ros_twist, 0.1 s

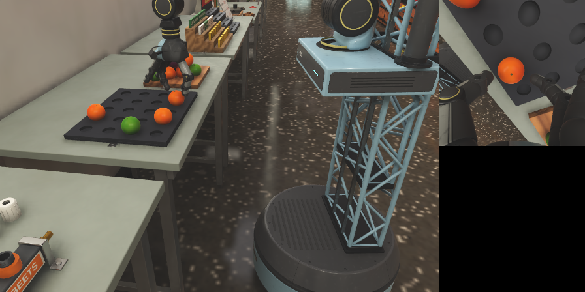R 611 -66 899, 0 0 -100, 77 -64 0, 67, tips 0 -46 176, 30 122 159, 0 44 178, -30 125 156. Camera 448 1068 1318, 1 -86 -51, -100 0 -2

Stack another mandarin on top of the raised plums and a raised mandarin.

twist: {linear: {x: -0.001, y: -0.003, z: -0.082}, angular: {x: 0.00, y: 0.00, z: 0.00}}
gripper: {position: 0.058}
thumb: {thumb_x: 0.000, thumb_y: 0.000, thumb_z: 0.000}
index: {index_x: 0.000, index_y: 0.000, index_z: 0.000}
middle: {middle_x: 0.000, middle_y: 0.000, middle_z: 0.000}
ring: {ring_x: 0.000, ring_y: 0.000, ring_z: 0.000}
